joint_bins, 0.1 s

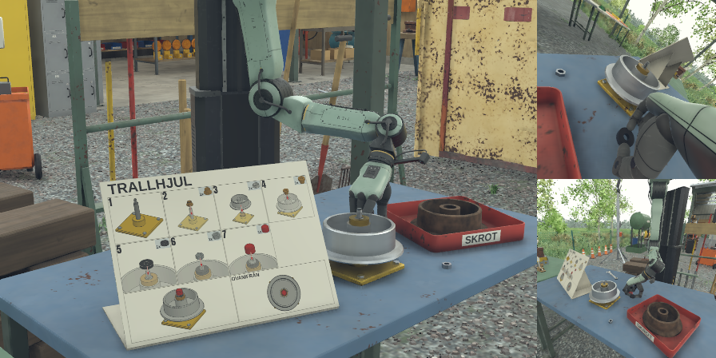R joints -48 2 84 -38 -92 99, 439 204 30, 2 -3 -100, 64 -77 3, 16, tips 23 31 129, 23 79 130, 8 53 79, -14 49 71. Torso joints 827. Base. Camera 2029 -529 614, -93 27 -25, 28 96 0

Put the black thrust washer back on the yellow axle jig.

128 127 135 128 123 124 1 128 128 128 128 128 128 128 128 128 128 128 128 128 128 128 128
